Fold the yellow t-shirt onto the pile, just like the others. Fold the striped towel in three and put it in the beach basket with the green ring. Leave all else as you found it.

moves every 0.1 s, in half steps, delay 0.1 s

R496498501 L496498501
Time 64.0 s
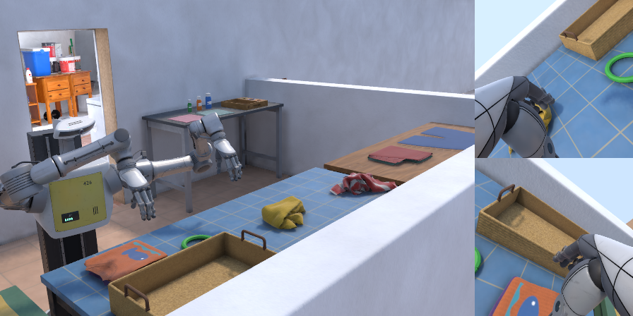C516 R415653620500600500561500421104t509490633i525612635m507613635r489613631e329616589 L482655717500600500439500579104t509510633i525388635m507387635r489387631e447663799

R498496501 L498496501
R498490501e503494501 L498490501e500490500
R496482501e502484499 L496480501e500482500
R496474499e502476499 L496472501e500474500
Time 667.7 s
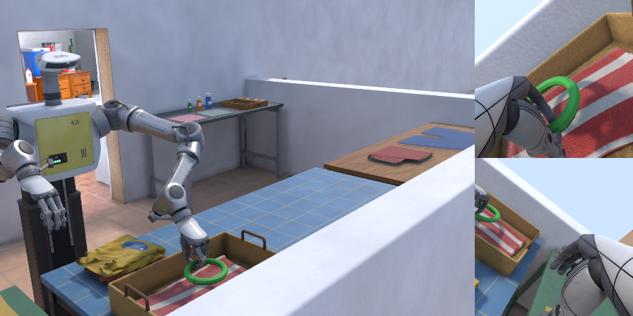C516 R363638560513598488571483432069t512509634i525593635m507594635r488594631e266546559 L463684575504600496428505570006t517464622i518434623m507451568r489454560e451606680

L501498504
hold
hold
L499496504t500491498
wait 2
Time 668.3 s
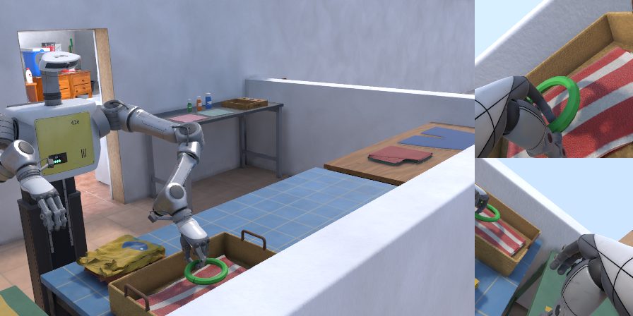C516 R363638560513598488571483432069t512509634i525593635m507594635r488594631e267546559 L463684576504600496428505570006t517464622i518434623m507451568r489454560e451606681

L499508503
L499520504
L499524504
L501524504
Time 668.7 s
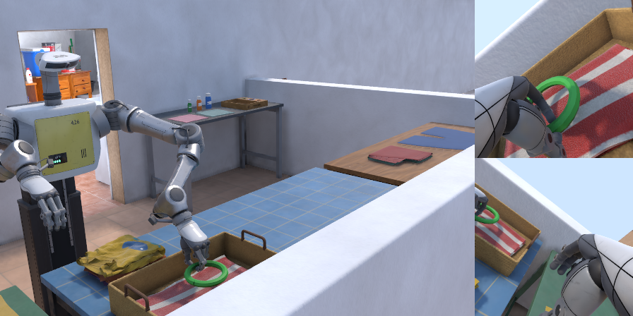C516 R363638560513598488571483432069t512509634i525593635m507594635r488594631e267546559 L463687576504600496428505570006t517465622i518434623m507451568r489454560e451607681

L499524503
L499524503
L501518502
L501514504e494506494
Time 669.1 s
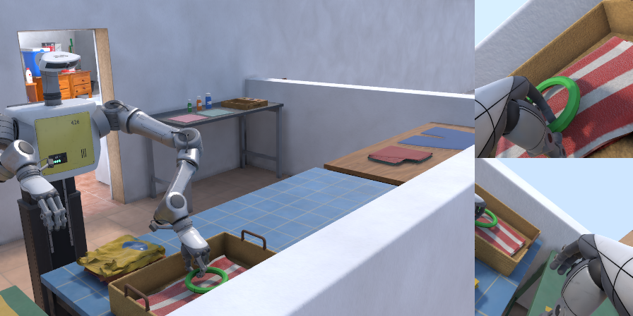C516 R363638560513598488571483432069t512509634i525593635m507594635r488594631e267546559 L463692576504600496428505570006t517465622i518434623m507451568r489454560e450612680

L499510503500500500500
L499510503501500502500
L499510503
L501508502
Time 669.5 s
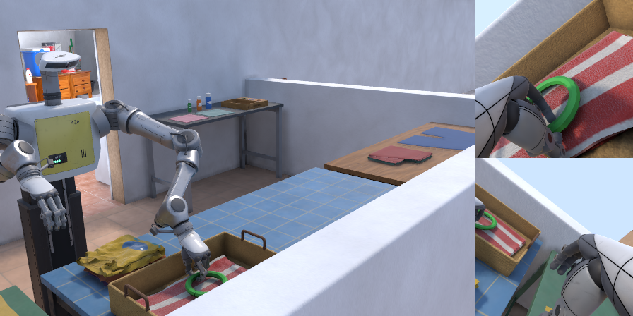C516 R363638560513598488571483432069t512509634i525593635m507594635r488594631e267546559 L463696576503600497428504570006t517465622i518434623m507451568r489454560e449613679

L501504502500500500500
hold
L499496504t501488496i502511495
Lt501488496
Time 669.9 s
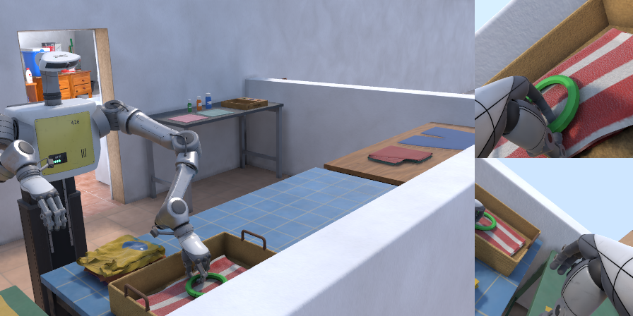C516 R363638560513598488571483432069t512509634i525593635m507594635r488594631e267546559 L463697576503600497428504570006t517465622i518434623m507451568r489454560e448614679

Lt501489496
L501498502t500494498i501506497m500501503r500501503
Lt499504500i500496500m500502508r500501506
Lt498511500i499490500m500501508r500503509
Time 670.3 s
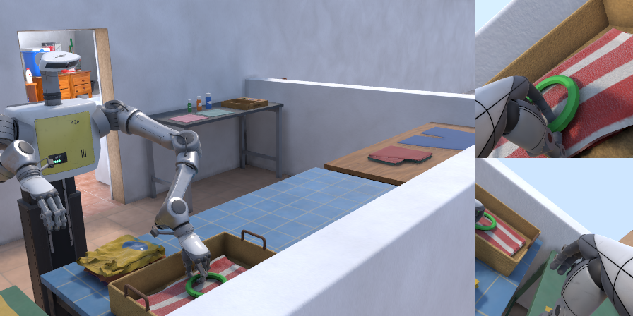C516 R363638560513598488571483432069t512509634i525593635m507594635r488594631e267546559 L463697576503600497428504570006t517465622i518433623m507452569r489454561e448614679

Lt498512500i499489500m500500507r500503508
Lm500500506r500501505
Li499497500r500500503
Lt500501500
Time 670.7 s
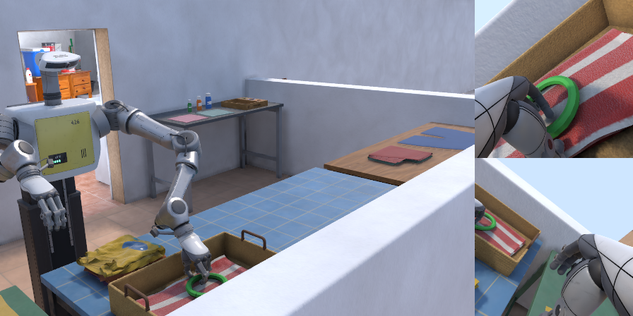C516 R363638560513598488571483432069t512509634i525593635m507594635r488594631e267546559 L463697576503600497428504570023t515476622i517422623m507453579r489457571e448614679

hold
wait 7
L499480503
L499462503
L499454504501500502500
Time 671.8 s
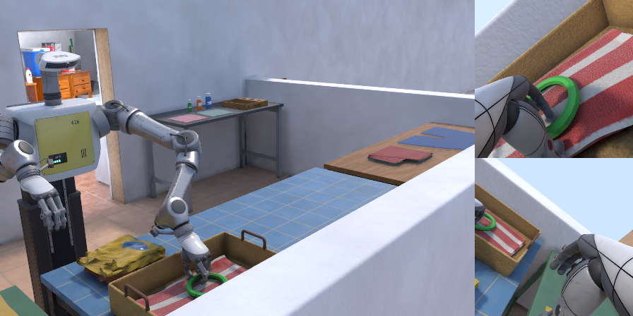C516 R363638560513598488571483432069t512509634i525593635m507594635r488594631e267546559 L463695576503600497428504570023t515477622i517422623m507453580r489457572e449613679

L497456505
L499448504
L499440504e509458501
L498436507499500498500e509456503
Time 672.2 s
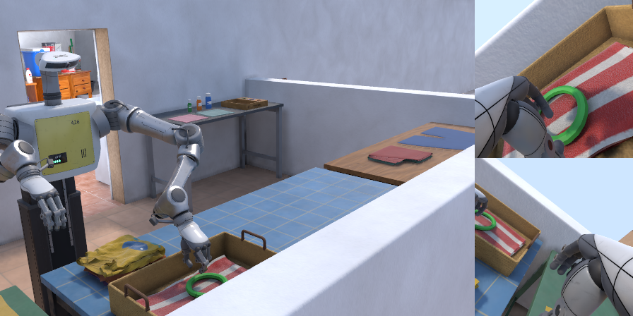C516 R363638560513598488571483432069t512509634i525593635m507594635r488594631e267546559 L463685576502600497428503570023t515477622i517422623m507453580r489457572e451607681

L499434509e509458508
L498436507e507460508
L500442506500500500500
L499464504
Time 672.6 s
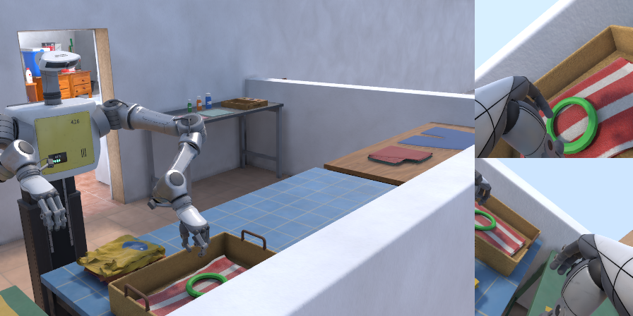C516 R363638560513598488571483432069t512509634i525593635m507594635r488594631e267546559 L463672577503600497428505570023t515477622i517422623m507453580r489457572e453597683

hold
hold
L499498503
hold
Le499536504
